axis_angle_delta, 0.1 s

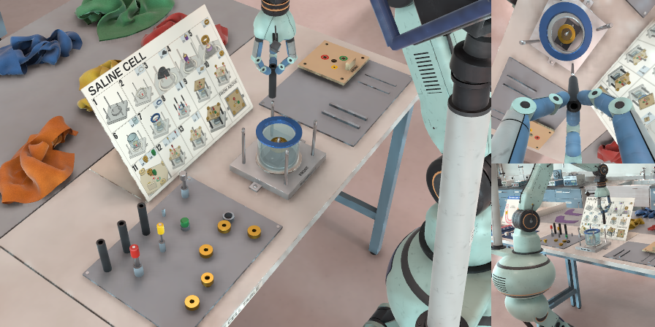R 485 -127 227, 0 0 -100, 99 10 0, 11, tips 0 -13 146, 13 7 146, -11 7 146. Base. Camera -181 870 1100, 43 -57 -70, -80 -60 -1

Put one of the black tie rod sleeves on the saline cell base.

position: -0.1 -0.1 -0.9; rotation: -0.99 0.11 0.05 0.3; gripper: 0.0; thumb: 0.0 1.2 -0.6; index: -1.6 -1.0 -1.0; middle: 1.6 -0.7 -0.9
base: 0.0 0.0 0.0
